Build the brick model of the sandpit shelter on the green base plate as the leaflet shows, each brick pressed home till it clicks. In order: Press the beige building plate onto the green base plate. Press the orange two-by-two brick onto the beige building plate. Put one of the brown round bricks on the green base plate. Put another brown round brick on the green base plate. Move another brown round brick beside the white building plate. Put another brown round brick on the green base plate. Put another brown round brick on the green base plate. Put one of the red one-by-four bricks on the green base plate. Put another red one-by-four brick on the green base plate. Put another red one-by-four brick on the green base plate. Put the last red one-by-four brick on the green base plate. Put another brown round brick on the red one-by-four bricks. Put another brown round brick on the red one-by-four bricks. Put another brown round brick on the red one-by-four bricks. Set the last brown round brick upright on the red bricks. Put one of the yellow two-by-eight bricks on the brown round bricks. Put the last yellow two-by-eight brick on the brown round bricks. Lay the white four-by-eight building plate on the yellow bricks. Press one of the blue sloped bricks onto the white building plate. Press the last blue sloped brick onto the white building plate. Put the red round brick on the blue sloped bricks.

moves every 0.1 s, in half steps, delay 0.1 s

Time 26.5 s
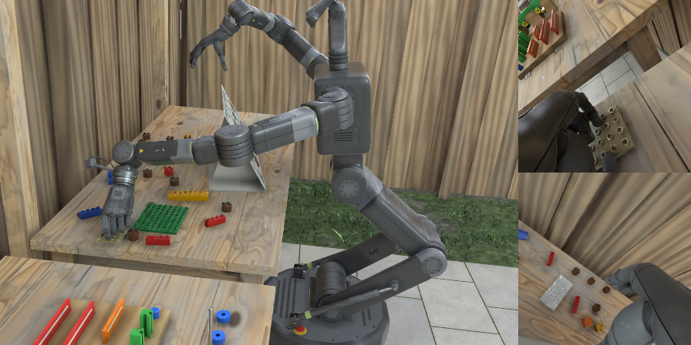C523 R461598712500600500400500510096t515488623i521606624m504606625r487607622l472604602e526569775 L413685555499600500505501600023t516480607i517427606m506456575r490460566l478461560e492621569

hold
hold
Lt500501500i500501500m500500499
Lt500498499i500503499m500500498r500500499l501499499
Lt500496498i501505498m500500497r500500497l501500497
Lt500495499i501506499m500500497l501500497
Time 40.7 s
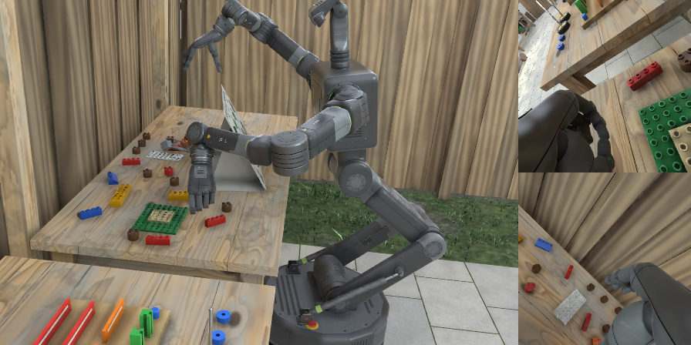C523 R456597700500600500401500490096t515488623i521606624m504606625r487607622l472604602e509569775 L467674571500600500490500599000t517460606i520448607m507456567r490459560l478460555e527618551

hold
hold
hold
hold
hold
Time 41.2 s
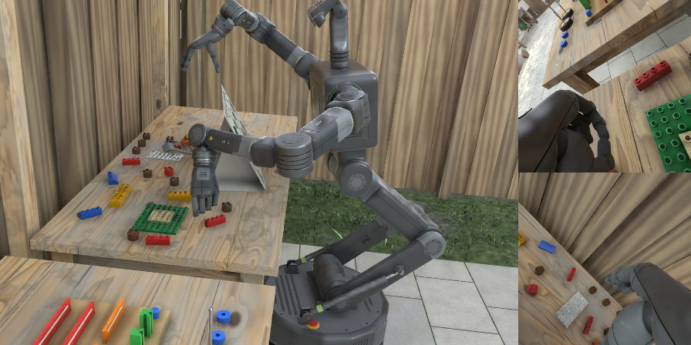C523 R456598698500600500401500489096t515488623i521606624m504606625r487607622l472604602e506569774 L468674569500600500489500599000t517460606i520448607m507456567r490459560l479460555e530618551

hold
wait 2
R503496501 L503496501
Re499506498 L501494502e499506498
R504494502e496512498 Le497514495
Re492520495 L501496502e495522491
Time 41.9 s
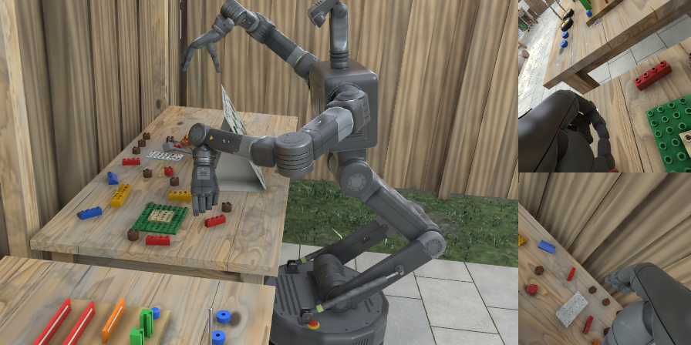C523 R456597698500600500401500489096t515488623i521606624m504606625r487607622l472604602e506569774 L468674570500600500489500599000t517460606i520448607m507456567r490459560l479460555e530618551

Re491524493 Le494522490
Re490528492 Le493514488
Re488530491 Le490504487
Re488530491 Le490496487
Re487530489 Le488494488
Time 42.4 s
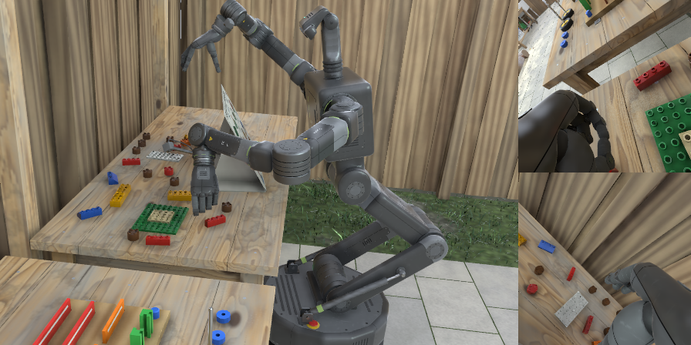C523 R456597699500600500401500489096t515488623i521606624m504606625r487607622l472604602e504575773 L468674570500600500489500599000t517460606i520448607m507456567r490459560l479460555e529622549

R503496501e488530488 Le491496489
R503498501e487530489 L503498501e490500492
R503498501e489524490 Le494500494
R503500501e491518493 L503500501e495500496
Re494512494 L501500502e495502499
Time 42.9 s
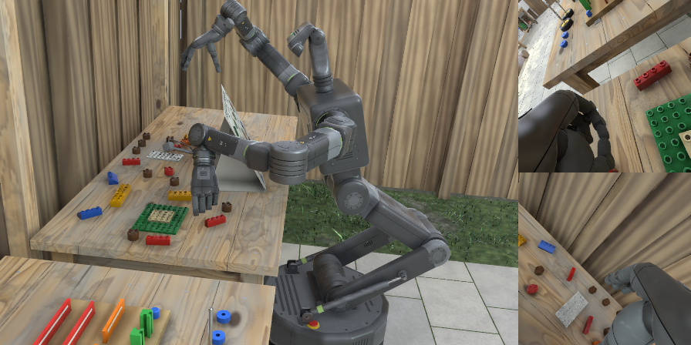C523 R456597698500600500401500489096t515488623i521606624m504606625r487607622l472604602e501582771 L468674569500600500489500599000t517460606i520448607m507456567r490459560l479460555e527621546

hold
L501498502
R501498502
hold
hold
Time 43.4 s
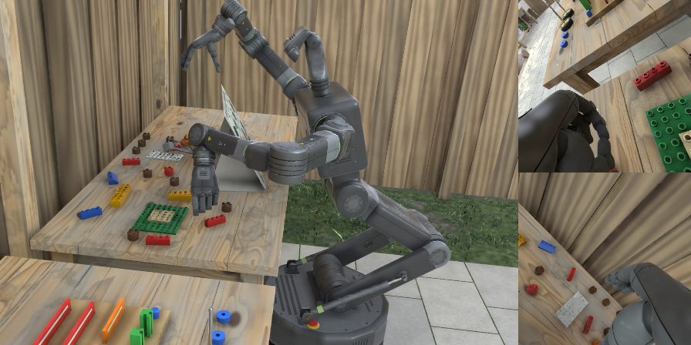C523 R456597698500600500401500489096t515488623i521606624m504606625r487607622l472604602e501583770 L468674570500600500489500599000t517460606i520448607m507456567r490459560l479460555e527621546

hold
hold
R505500497496500498500
R510502489491500496500
R517504481486498492500e499502503
R523504472479498489500e502500503
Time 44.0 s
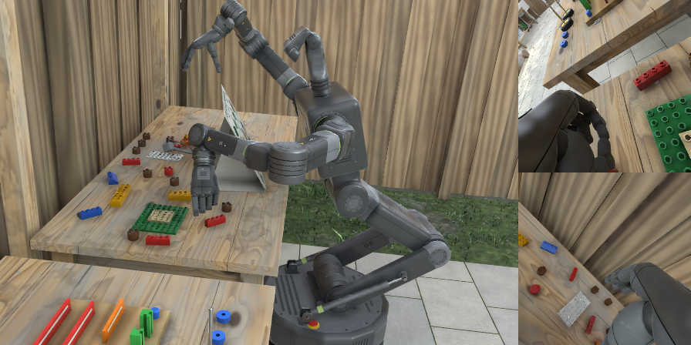C523 R457598697501600498401501489096t515488623i521606624m504606625r487607622l472604602e501584770 L468674570500600500489500599000t517460606i520448607m507456567r490459560l479460555e527621546

R530504464474498483500e502500503
R537502457469498479500e500504504
R545498450464498475500e500504504
R553494445458500469500e501504506
R563488442454502462500e502506508
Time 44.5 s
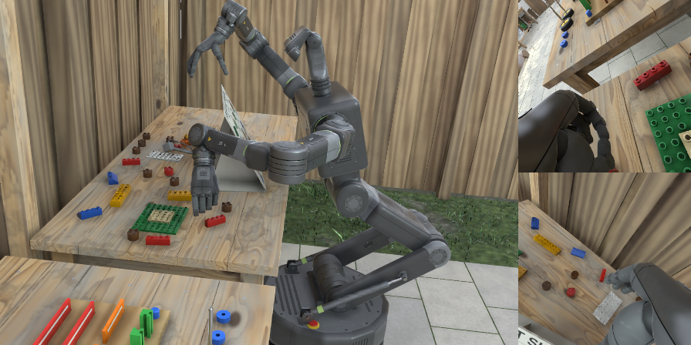C523 R464598687515596476402512486096t515488623i521606624m504606625r487607622l472604602e501584771 L468674570500600500489500599000t517460606i520448607m507456567r490459560l479460555e527621546

R569480440452504454500e502506508
R574470440451506448500e502506508
R577456442449510442500e503506510
R581442445447512434500e502508511
R580430450446512425500e503510512
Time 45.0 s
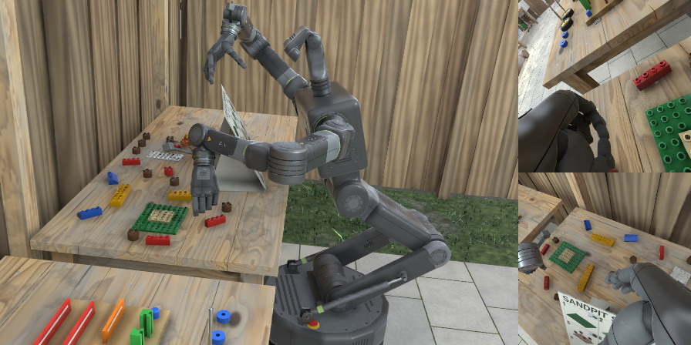C523 R482592671545567441412542479096t515488623i521606624m504606625r487607622l472604602e502585773 L468674570500600500489500599000t517460606i520448607m507456567r490459560l479460555e527621546

R575416458447514415500e503510512
R566406466451514406500e505508513
R553396476455514401500e504508511
R540392485458514394500e503510512
R523390496461514388500e504512514
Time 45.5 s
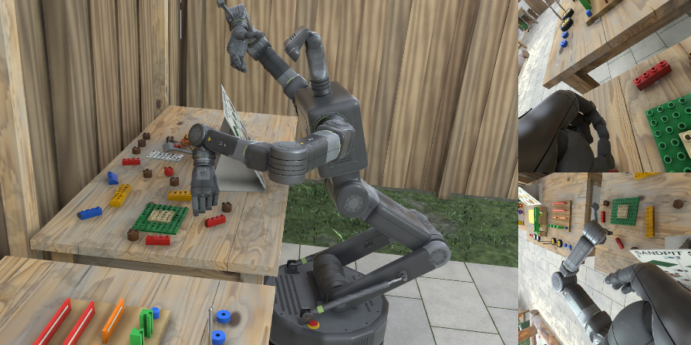C523 R499569660560496420453580462096t515488623i521606624m504606625r487607622l472604602e504586776 L468674570500600500489500599000t517460606i520448607m507456567r490459560l479460555e526621546

R506392506466512380500e504512514
R487402513470510376500e505510513
R469412518473506372500e505510513
R454428520476504370500e505510513
R443446522480502368500e503512512
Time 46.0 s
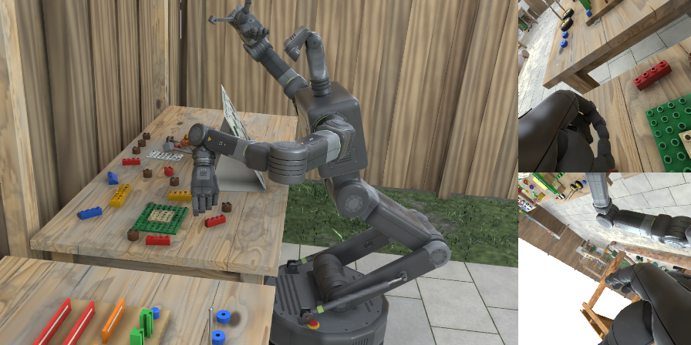C523 R497542660512434425531574440096t515488623i521606624m504606625r487607622l472604602e505588779 L468674570500600500489500599000t517460606i520448607m507456567r490459560l479460555e527621546

R437464523483498369500e503512512
R435484524484496370500e503514512
R434504523485494372500e504512511
R439522518487492373500
R446536515489492379500
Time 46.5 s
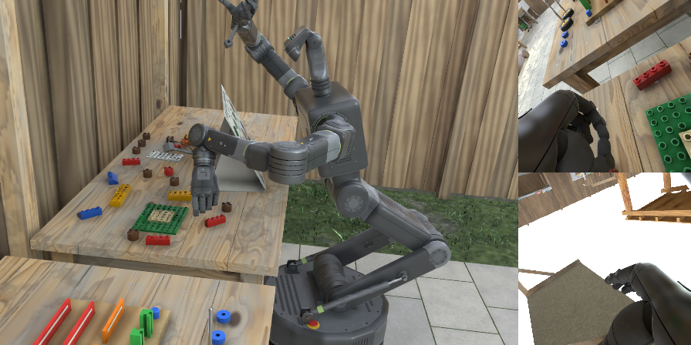C523 R479536666443451434576498435096t515488623i521606624m504606625r487607622l472604602e507590782 L468674570500600500489500599000t517460606i520448607m507456567r490459560l479460555e526621546

R459546513491492382500
R469556511491492387500e503510510
R480560509492494393500
R488564507494494399500
R499564505497494404500
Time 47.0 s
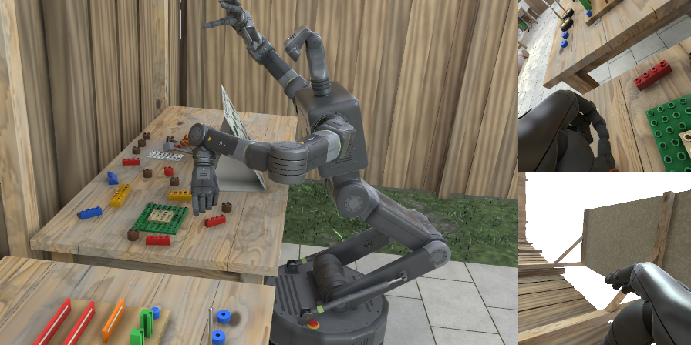C523 R468550669429514431542430442096t515488623i521606624m504606625r487607622l472604602e508592785 L468674570500600500489500599000t517460606i520448607m507456567r490459560l479460555e527621546

R508562505498494410500
R515558505499496419500
R519552505498498427500
R521546504500498437500e508500505
R523538503502498445500
